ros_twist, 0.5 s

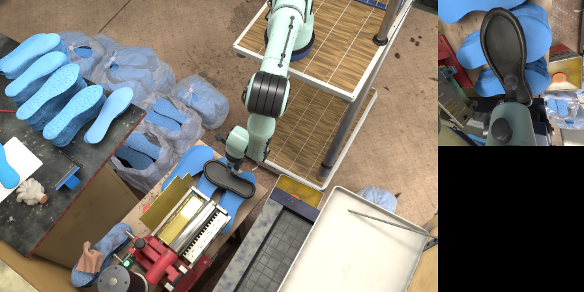R 692 -67 135, 27 -14 -95, -95 8 -28, 40. Camera 1135 333 1475, -34 -32 -88, -54 83 -10

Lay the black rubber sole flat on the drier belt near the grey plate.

twist: {linear: {x: 0.014, y: -0.007, z: -0.046}, angular: {x: 0.00, y: 0.00, z: 0.00}}
gripper: {position: 0.000}
